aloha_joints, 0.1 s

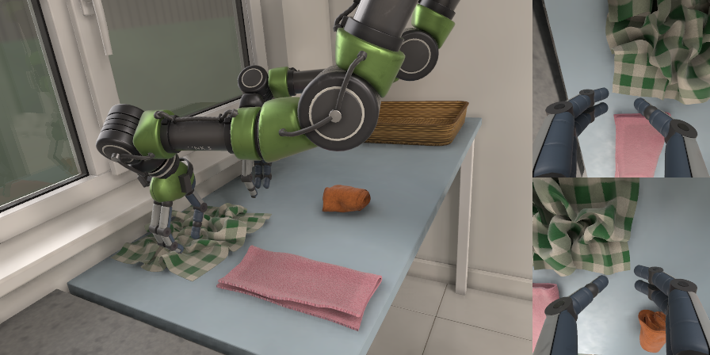R joints -20 24 66 40 -85 96, 565 32 862, 0 0 -100, 21 -98 0, 36, tips 0 -27 146, 12 26 147, -12 26 147. L joints 16 20 73 38 -105 75, 562 291 862, 0 0 -100, -8 -100 0, 35, tips 0 27 146, 12 -25 147, -12 -26 147. Torso joints 709. Base. Camera 12 787 1231, 54 -77 -35, -84 -53 -12
[0.280, 0.342, 1.269, 0.669, -1.834, 1.311, 0.28, 0.000, 0.027, 0.146, 0.012, -0.025, 0.147, -0.012, -0.026, 0.147, -0.354, 0.418, 1.157, 0.692, -1.479, 1.683, 0.28, 0.000, -0.027, 0.146, 0.012, 0.026, 0.147, -0.012, 0.026, 0.147, 0.709, 0.000, 0.000, 0.000]

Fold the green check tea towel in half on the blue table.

[0.281, 0.362, 1.136, 0.652, -1.751, 1.233, 0.28, 0.000, 0.027, 0.146, 0.012, -0.025, 0.146, -0.012, -0.026, 0.147, -0.354, 0.444, 1.009, 0.702, -1.396, 1.594, 0.28, 0.000, -0.026, 0.146, 0.012, 0.027, 0.147, -0.012, 0.026, 0.147, 0.709, 0.000, 0.000, 0.000]
